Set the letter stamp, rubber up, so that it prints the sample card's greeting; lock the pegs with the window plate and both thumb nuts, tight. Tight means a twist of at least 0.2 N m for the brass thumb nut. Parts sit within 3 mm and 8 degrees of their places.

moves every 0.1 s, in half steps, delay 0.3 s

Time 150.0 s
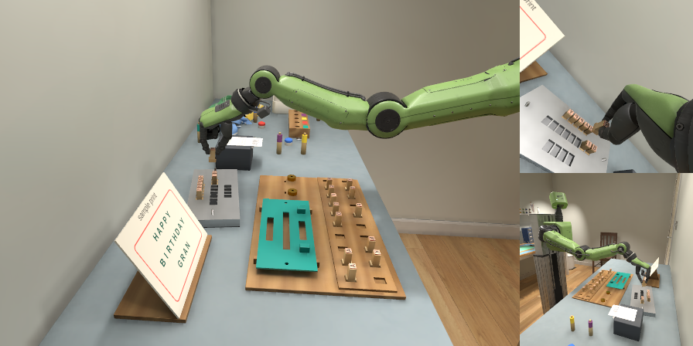C525 R469588469486597520401488492002t515534624i516557626m507545562r489543555e570558454

hold
hold
hold
hold
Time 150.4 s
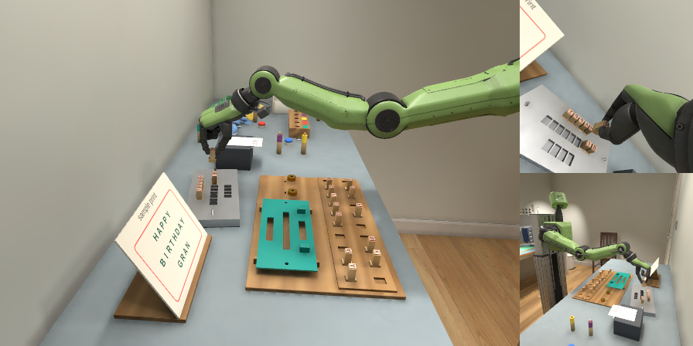C525 R470588469486597520401488492002t515534624i516557626m507545562r489543555e570559454

hold
R502526507500502500500t503513496
R505552514499504502500
R506562512499504502500
R502554507499504502500
R502546501
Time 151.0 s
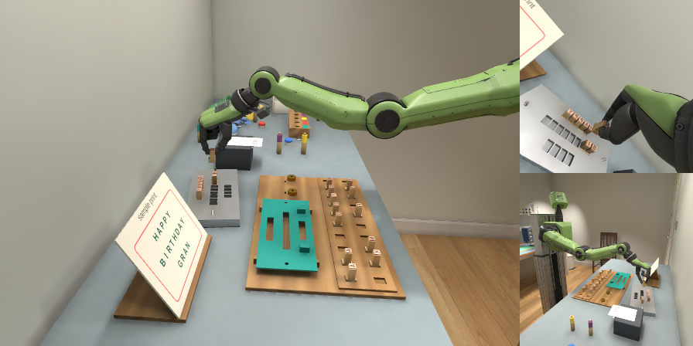C525 R470590469486597520401488493002t515534624i516557626m507545562r489543555e571559454

R500540500
R500530500500500500500
R500522500
hold
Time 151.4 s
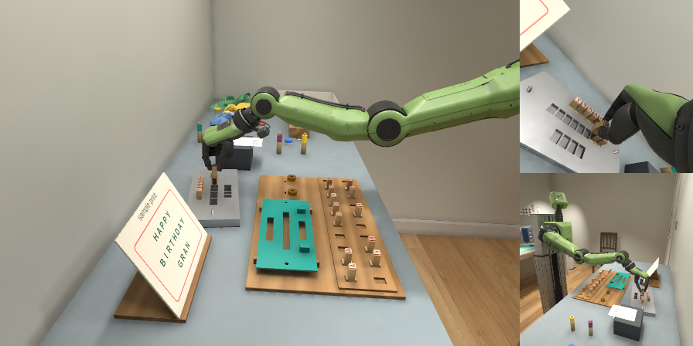C525 R470602471486597520401487496002t516534624i516557626m507545562r489543555e573564455

R500504500
hold
hold
hold
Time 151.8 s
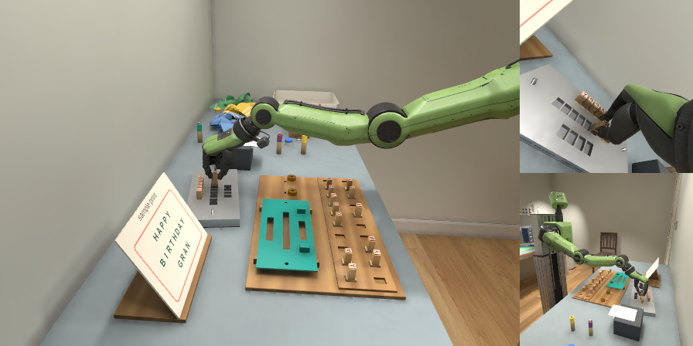C525 R470607471486597520401487496002t516534624i516557626m507545562r489543555e573565455

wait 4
R501498498
Rt501513496
hold
hold
R498502499501500498500
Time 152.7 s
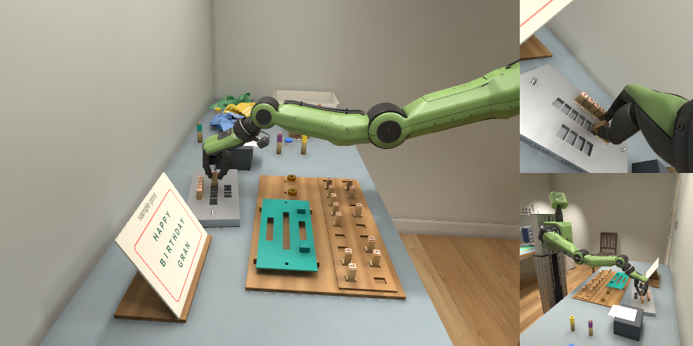C525 R470607471486597520401487496002t516534624i516557626m507545562r489543555e573565455

R497504500
R499502502501500498500
R500504500
R503504500
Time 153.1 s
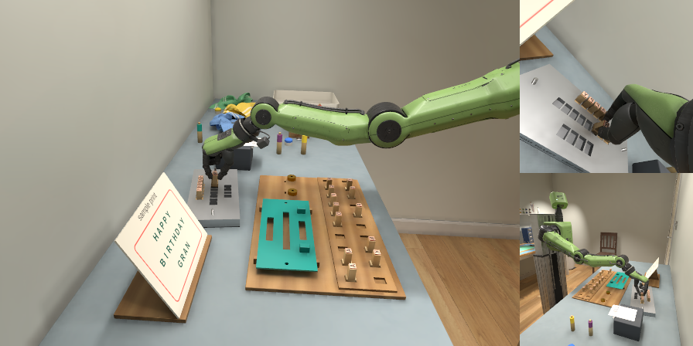C525 R470607471487597520401487495002t515534624i516557626m507545562r489543555e573565455

hold
R503504500
R500508500
R497512500
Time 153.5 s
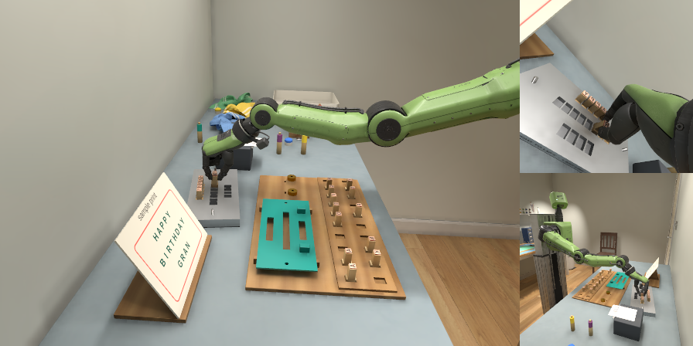C525 R470608471487597520401488495002t515534624i516557626m507545562r489543555e573564455

R497514500
hold
R498502499500500500500
hold
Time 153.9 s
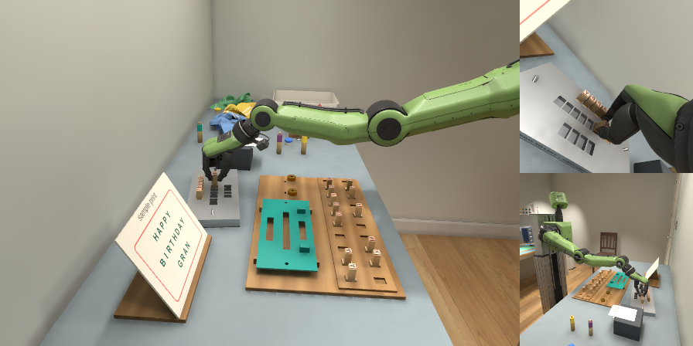C525 R470609471487597520401488495002t515534624i516557626m507545562r489543555e573563455

hold
Rt501510497i502489496
Rt500503499i500496499
Rt500499500i500501500
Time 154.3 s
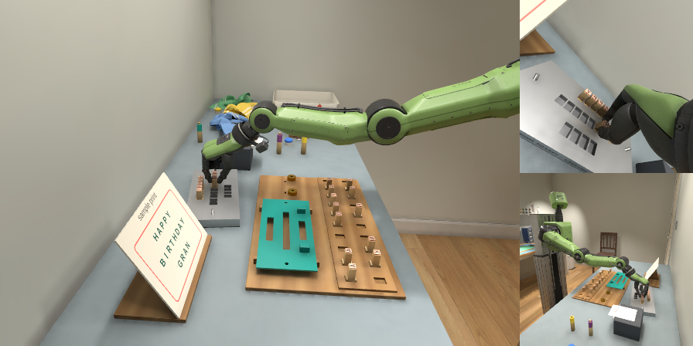C525 R470610471487597520401488495002t515534624i516557626m507545562r489543555e572563455

R500496500t500498500i500502500
R500484500t500497500i499503500
R503468500t500496500i499504500
R507450500498502499500t500496500i499506500m500499505r500498505
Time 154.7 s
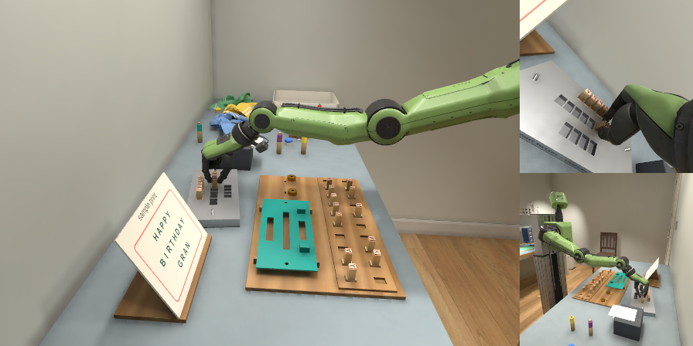C525 R470610471487597520401488495004t515533624i516558626m507545562r489543555e572563455

R513440503497504498500t500499500m500499504r501499505
R528444506497506498500m500499507r501499505
R545460510497506498500m500500504r500499506
R561476512500508497500m500501504r500499505
